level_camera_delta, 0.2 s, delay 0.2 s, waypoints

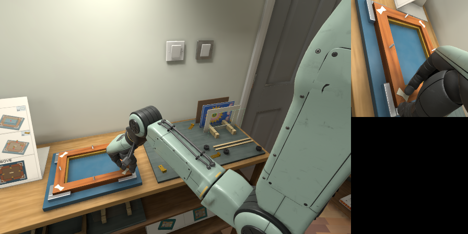R -144 520 494, 16 98 12, -89 9 44, 6, tips 20 38 149, 21 74 150, 8 52 89, -13 48 80. Base. Camera 588, 3 52 85, 100 -5 0

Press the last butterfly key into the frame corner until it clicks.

R507506498485502507499t500500500i500500500m500500500r500500500 B500500500
